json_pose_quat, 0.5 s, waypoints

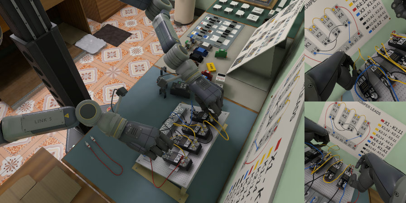R 610 -105 163, 52 22 -83, 83 10 54, 9, tips 18 30 107, 18 65 108, 7 43 74, -10 40 66, -22 39 59. L 676 88 137, 48 -11 -87, -83 26 -49, 0, tips 17 -40 103, 20 -51 105, 6 -45 63, -11 -43 56, -22 -42 51. Base. Camera 746 -315 734, -37 46 -80, 82 58 -5
{"right": {"position": [0.610, -0.105, 0.163], "rotation": [0.131, 0.619, 0.729, 0.262], "gripper": 0.009, "thumb": [0.018, 0.030, 0.107], "index": [0.018, 0.065, 0.108], "middle": [0.007, 0.043, 0.074], "ring": [-0.010, 0.040, 0.066], "little": [-0.022, 0.039, 0.059]}, "left": {"position": [0.676, 0.088, 0.137], "rotation": [0.165, -0.577, 0.776, -0.194], "gripper": 0.000, "thumb": [0.017, -0.040, 0.103], "index": [0.020, -0.051, 0.105], "middle": [0.006, -0.045, 0.063], "ring": [-0.011, -0.043, 0.056], "little": [-0.022, -0.042, 0.051]}, "base": [0.000, 0.000, 0.000]}

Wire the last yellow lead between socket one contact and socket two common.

{"right": {"position": [0.613, -0.105, 0.161], "rotation": [0.129, 0.620, 0.729, 0.260], "thumb": [0.017, 0.030, 0.106], "index": [0.017, 0.065, 0.108], "ring": [-0.010, 0.040, 0.065], "little": [-0.021, 0.039, 0.059]}, "left": {"position": [0.679, 0.090, 0.120], "rotation": [0.163, -0.583, 0.775, -0.184], "thumb": [0.018, -0.043, 0.104], "index": [0.020, -0.046, 0.104], "middle": [0.006, -0.044, 0.066], "ring": [-0.011, -0.042, 0.059], "little": [-0.021, -0.041, 0.053]}}
